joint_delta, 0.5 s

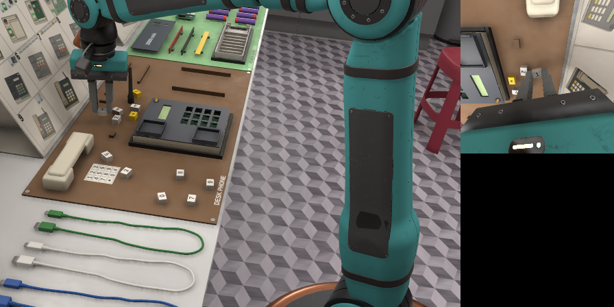R joints 5 7 104 0 69 54, 708 -53 38, 0 0 -100, 85 53 0, 19. Camera 49 745 635, 33 -75 -57, -89 -45 8

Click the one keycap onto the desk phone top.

R532430545500526901481
